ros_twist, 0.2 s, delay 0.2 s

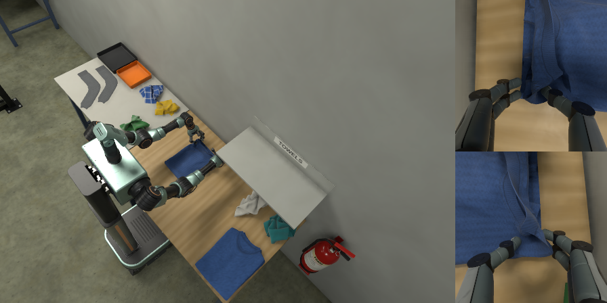R 656 -112 44, 20 34 -92, 98 0 21, 31, tips 0 -24 145, 12 24 147, -12 23 147. L 658 90 44, 19 -34 -92, -98 0 -20, 31, tips 0 24 145, 12 -23 146, -12 -23 147. Base. Camera -119 -812 1944, 40 32 -86, 75 -66 10

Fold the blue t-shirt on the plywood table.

right_twist: {linear: {x: 0.028, y: 0.000, z: -0.001}, angular: {x: 0.01, y: -0.13, z: 0.00}}
right_gripper: {position: 0.034}
right_thumb: {thumb_x: 0.000, thumb_y: -0.008, thumb_z: -0.001}
right_index: {index_x: 0.000, index_y: 0.011, index_z: 0.000}
right_middle: {middle_x: 0.000, middle_y: 0.005, middle_z: -0.001}
left_twist: {linear: {x: 0.025, y: 0.002, z: -0.002}, angular: {x: 0.01, y: -0.13, z: 0.00}}
left_gripper: {position: 0.034}
left_thumb: {thumb_x: 0.000, thumb_y: 0.011, thumb_z: 0.000}
left_index: {index_x: 0.000, index_y: -0.012, index_z: 0.001}
left_middle: {middle_x: 0.000, middle_y: -0.011, middle_z: -0.001}
cmd_vel: {linear: {x: 0.000, y: 0.000}, angular: {z: 0.00}}
